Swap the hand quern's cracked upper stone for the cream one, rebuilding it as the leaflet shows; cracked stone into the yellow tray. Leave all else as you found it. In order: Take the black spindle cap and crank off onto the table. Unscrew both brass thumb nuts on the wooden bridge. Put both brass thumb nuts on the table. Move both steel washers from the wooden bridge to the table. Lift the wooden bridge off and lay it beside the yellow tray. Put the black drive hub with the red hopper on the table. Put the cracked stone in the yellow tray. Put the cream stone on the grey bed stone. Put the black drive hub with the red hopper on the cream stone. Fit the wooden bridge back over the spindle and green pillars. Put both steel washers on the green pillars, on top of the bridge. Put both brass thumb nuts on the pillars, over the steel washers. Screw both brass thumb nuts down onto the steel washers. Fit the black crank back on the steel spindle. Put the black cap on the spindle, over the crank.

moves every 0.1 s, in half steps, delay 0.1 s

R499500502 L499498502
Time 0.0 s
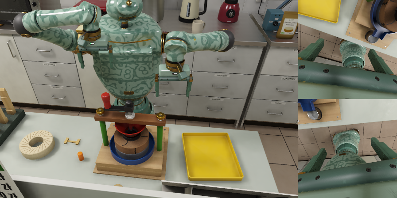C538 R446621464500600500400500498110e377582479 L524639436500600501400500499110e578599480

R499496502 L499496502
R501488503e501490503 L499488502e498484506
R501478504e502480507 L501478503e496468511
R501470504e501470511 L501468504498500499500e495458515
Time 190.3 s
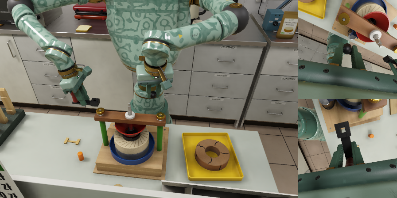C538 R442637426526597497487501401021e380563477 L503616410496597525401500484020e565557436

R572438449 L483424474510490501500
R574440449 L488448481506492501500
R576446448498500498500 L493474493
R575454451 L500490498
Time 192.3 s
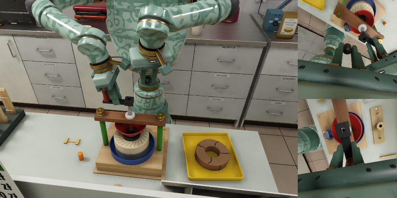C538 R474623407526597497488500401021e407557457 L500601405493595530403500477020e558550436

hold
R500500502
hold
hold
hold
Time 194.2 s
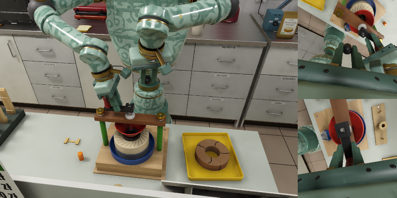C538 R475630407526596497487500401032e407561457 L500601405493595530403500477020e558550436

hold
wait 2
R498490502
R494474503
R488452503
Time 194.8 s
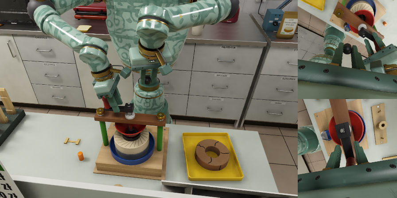C538 R474627407526596497487500401032e406560457 L500601405493595530403500477020e558550436

R482432502
R477422509500504500500
R472426521500512502500e470446520
R468444532500524504500e463444529 L492506503496506498500
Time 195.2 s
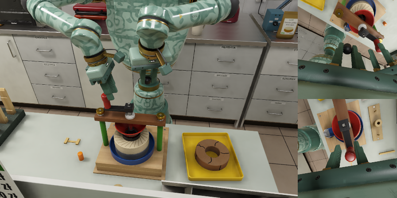C538 R470614408526596496484500401032e403554459 L500601405493595530403500477020e558550436

R461466541500532504500 L478518505488514497500
R452482550502536504508 L458532505475526497500
R443490561502536504500 L438546505463538496500
R438494568502536504500 L434546506462540499500
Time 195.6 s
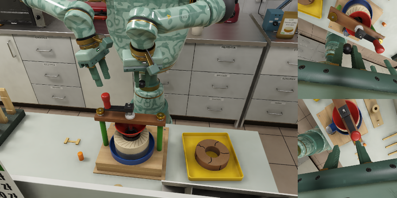C538 R461608417521597490462499408040e394544466 L494606405498598519400500491020e555552436

R434494572504536503500 L448536504470532502500
R432494575504536503500 L468520504482520502500
R434494574505536505500 L488508501
R441496565505532505500 L498502500498502500500
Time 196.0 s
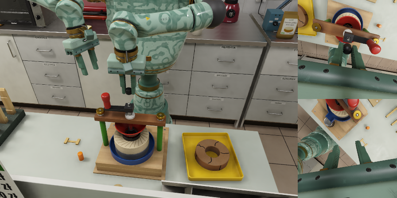C538 R445606434515598487436499423040e378540483 L484613406500600500401500512020e549556436

R456496550504526503500 L500500500
R472498532502516502500
hold
hold
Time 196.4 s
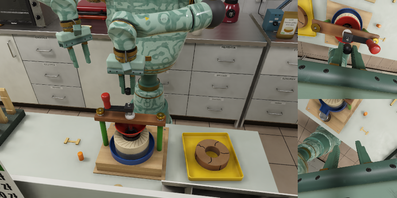C538 R438606442512598486427499432040e373540491 L484613406500600500401500512020e549556436

R500500500
hold
hold
L500516502
L502534500
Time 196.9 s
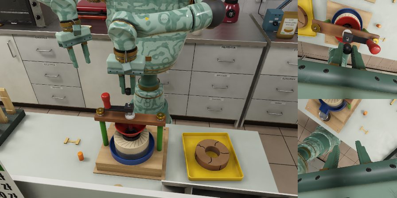C538 R438606442512598487427500432040e373540491 L484614406500600500401500512020e549557436

L502540500
L500534498
L498526500
L498516500
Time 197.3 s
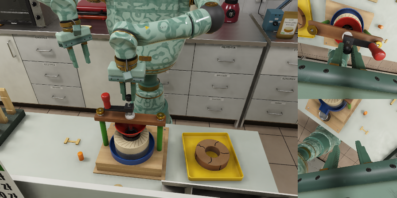C538 R438606442512598487427500432040e373540491 L484622405500600500401500512020e549562436

L500510502
L502510502
L502512500
L500514500
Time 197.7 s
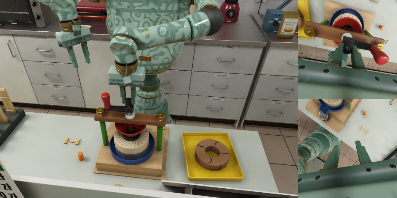C538 R438606442512598487427500432040e373540491 L484624406500600500401500512020e549563436

hold
L500502502
hold
hold
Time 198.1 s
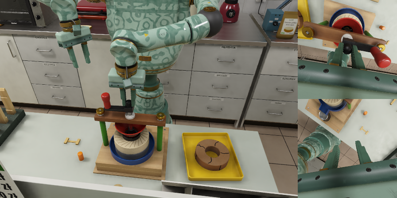C538 R438606442512598487427500432040e373540491 L484626406500600500401500512020e548564437

L500500500500500500510
L500500500500500500508
hold
hold
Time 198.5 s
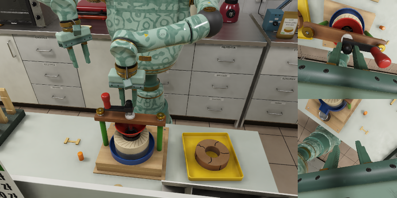C538 R438606442512598487427500432040e373540491 L484626405500600500401500512028e548564437

L500496502
L500486502
L502476500
L502472500
L500474502
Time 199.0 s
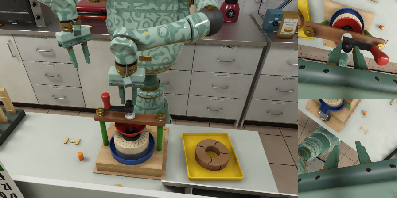C538 R438606442512598487427500432040e373540491 L484623405500600500401500512028e549562436

L500484502
hold
L500498500
L500498500500500500472
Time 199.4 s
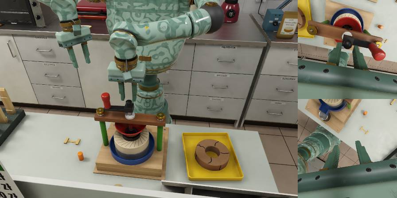C538 R438606442512598487427500432040e373540491 L484620405500600500401500512028e549561436

hold
hold
L500500502
hold
L500504502
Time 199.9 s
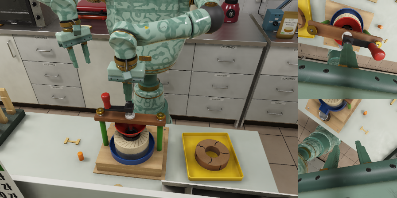C538 R438606442512598487427500432040e373540491 L484620406500600500401500512000e549561436

L500506500
L500508500
L500508500
hold
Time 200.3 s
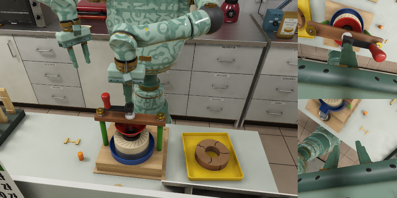C538 R438606442512598487427500432040e373540491 L484622405500600500401500512000e548561436

hold
L500508502
L500514502
L500520502
L500524502
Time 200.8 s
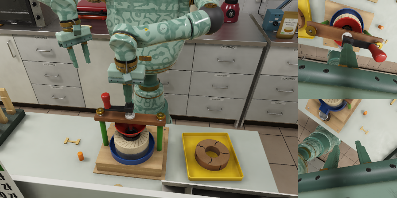C538 R438606442512598486427499432040e373540491 L484622406500600500401500512000e548562436

L502528500
L502534500
hold
hold
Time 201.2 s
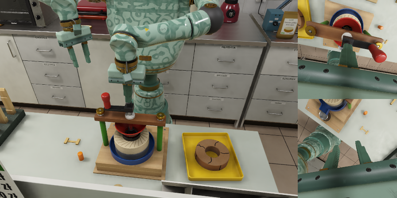C538 R438606442512598486427499432040e373540491 L484622406500600499401500512000e548562436

hold
L502520502
L502502502502500500540
L502480500
L506456503500502500500
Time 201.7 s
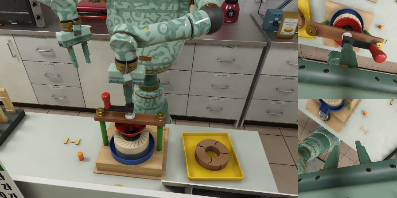C538 R438606441512598487427500432040e373540491 L484622405500600500401500512027e549561436

L526440515496512500500
L551444526494524501500
L579462533494534501500
L595480539492542501500
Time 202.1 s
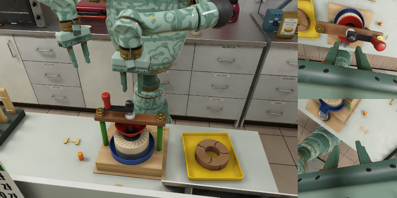C538 R438606442512598487427500432040e373540491 L489612408499600498402500520040e557556436

L604490544492548503500
L604492546492548503500
L602492546493548505500
L602492548495548505500e617524548
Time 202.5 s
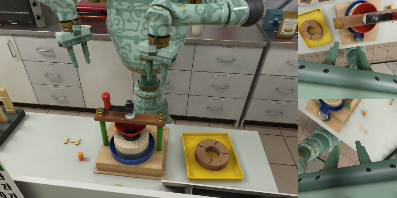C538 R438606442512598487427500432040e373540491 L512608418494599491416500554040e588557441

L602492546495548505500e612526559
L596492545495544505500
L577494537496536502500
L554496528498526502500
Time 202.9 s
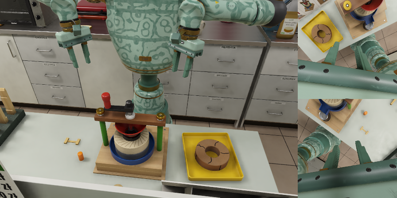C538 R438606442512598487427500432040e373540491 L532606427487599490438500579040e610561454

L528498515500514500500
hold
hold
L500500500500500500500
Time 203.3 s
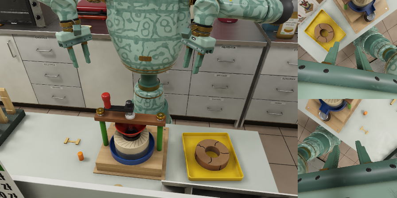C538 R438606442512598487427500432040e373540491 L538606430485598491445500584040e613562458

hold
hold
hold
hold
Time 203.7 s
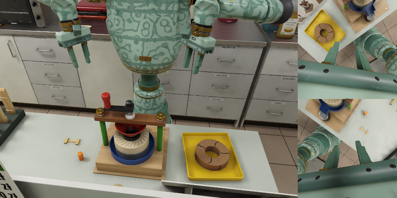C538 R438606442512598487427500432040e373540491 L538606430485598490445500584040e613562458

hold
hold
hold
hold
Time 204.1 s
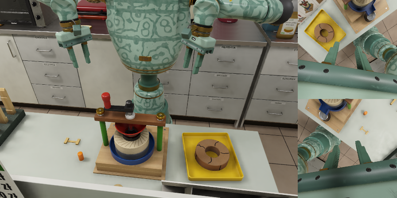C538 R438606442512598487427500432040e373540491 L538606430485598490445500584040e613562458

hold
hold
hold
hold
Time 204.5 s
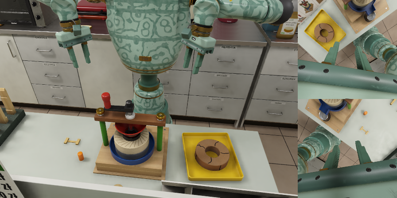C538 R438606442512598487427500432040e373540491 L538606430485598490445500584040e613562458

done
